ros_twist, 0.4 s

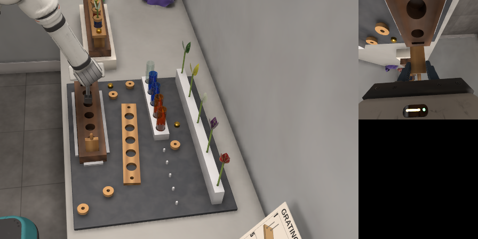R 507 262 125, -1 78 -62, -100 -3 -3, 39. Base. Camera 480 -1000 1154, 21 68 -70, 98 -20 9

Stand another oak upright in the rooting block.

twist: {linear: {x: -0.004, y: 0.018, z: -0.019}, angular: {x: 0.07, y: 0.06, z: -0.07}}
gripper: {position: 0.029}
cmd_vel: {linear: {x: 0.000, y: 0.000}, angular: {z: 0.000}}
